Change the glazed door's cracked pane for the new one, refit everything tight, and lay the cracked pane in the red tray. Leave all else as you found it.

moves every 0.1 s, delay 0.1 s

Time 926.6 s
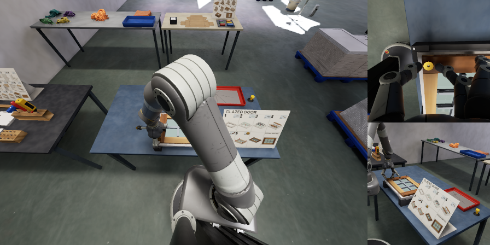C556 R456688346500600501491499600031t500472676i530616664m500526678r470617664e499541303 E511557

R500500500499447500500r500509492
R501500500499447500500i500504496r500505496
R501499500500447500500i500502498r500504496
R500499499500448500500r500502498
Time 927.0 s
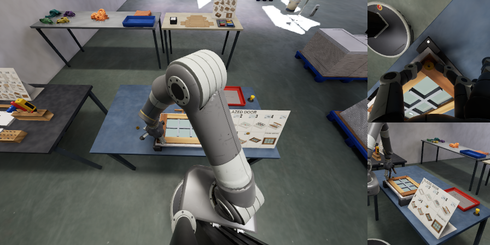C556 R456688346500600500420500560031t500472676i530624657m500526678r470623658e505541309 E511557

R500500500500448500500
R500500501500447500500i500501500
R500500500499447500500
R500500499499447500500
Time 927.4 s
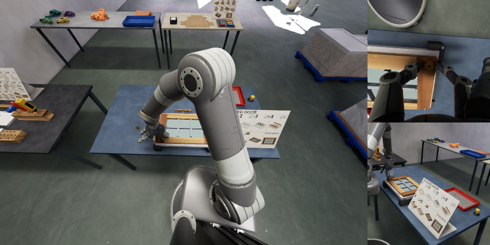C556 R456688346500600500402500482031t500472676i530626656m500526678r470624657e512543315 E511557

R500500500500447500500
R501500500500447500500
R501500500500448500500
R500500501500448500500
